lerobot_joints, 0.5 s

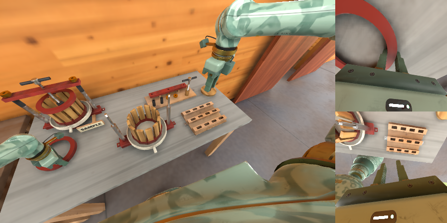R joints 135 60 -125 115 137 -99 52, 418 -303 1101, 0 0 -100, 44 -90 0, 28. L joints 61 61 -84 82 96 -75 -9, 446 423 793, -1 0 -100, -81 -58 0, 22. Torso joints 360. Base. Camera 130 -24 1390, 59 -20 -78, -32 -95 0
{"right_j1.pos": 135.4, "right_j2.pos": 59.7, "right_j3.pos": -125.3, "right_j4.pos": 115.1, "right_j5.pos": 137.3, "right_j6.pos": -98.6, "right_j7.pos": 52.5, "right_grip.pos": 25, "left_j1.pos": 60.6, "left_j2.pos": 60.8, "left_j3.pos": -84.2, "left_j4.pos": 82.2, "left_j5.pos": 96.5, "left_j6.pos": -74.7, "left_j7.pos": -9.5, "left_grip.pos": 20, "t1.pos": 359.6, "forward.pos": 0.0, "left.pos": 0.0, "turn_left.pos": 0.0}

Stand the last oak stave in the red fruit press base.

{"right_j1.pos": 135.5, "right_j2.pos": 59.8, "right_j3.pos": -125.4, "right_j4.pos": 115.2, "right_j5.pos": 137.3, "right_j6.pos": -98.7, "right_j7.pos": 52.5, "right_grip.pos": 25, "left_j1.pos": 63.8, "left_j2.pos": 63.9, "left_j3.pos": -83.2, "left_j4.pos": 87.4, "left_j5.pos": 99.2, "left_j6.pos": -80.0, "left_j7.pos": -6.3, "left_grip.pos": 0, "t1.pos": 359.8, "forward.pos": 0.0, "left.pos": 0.0, "turn_left.pos": 0.0}
